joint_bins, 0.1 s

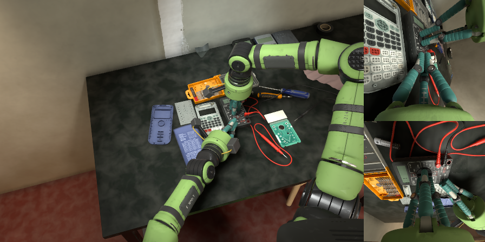R joints -8 118 -8 101 116 -70 112, 385 -475 39, 0 0 -100, -97 26 0, 13. L joints 78 -23 -103 63 -67 3 61, 365 -422 36, 0 -97 -25, 0 -25 97, 2. Torso joints 509. Camera 193 101 844, 33 -46 -82, -86 -50 -6

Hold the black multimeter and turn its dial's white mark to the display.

129 124 131 128 124 124 103 0 128 128 128 128 128 128 128 1 128
